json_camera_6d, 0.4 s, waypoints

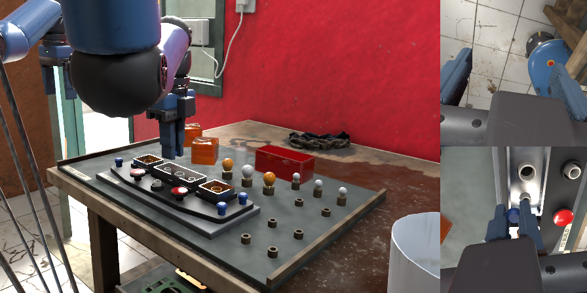R -96 10 754, -2 96 29, -54 24 -81, 15. L -432 -147 1005, -3 95 30, 79 21 -58, 94. Base. Camera 320, 3 -95 -30
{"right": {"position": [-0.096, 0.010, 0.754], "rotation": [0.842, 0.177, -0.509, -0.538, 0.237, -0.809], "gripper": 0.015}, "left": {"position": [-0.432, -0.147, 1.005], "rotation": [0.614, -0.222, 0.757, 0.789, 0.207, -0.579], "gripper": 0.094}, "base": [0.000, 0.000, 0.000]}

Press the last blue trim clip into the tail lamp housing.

{"right": {"position": [-0.163, -0.007, 0.811], "rotation": [0.842, 0.184, -0.507, -0.539, 0.237, -0.808], "gripper": 0.000}, "left": {"position": [-0.433, -0.147, 1.005], "rotation": [0.614, -0.222, 0.757, 0.789, 0.206, -0.579], "gripper": 0.094}, "base": [0.000, 0.000, 0.000]}
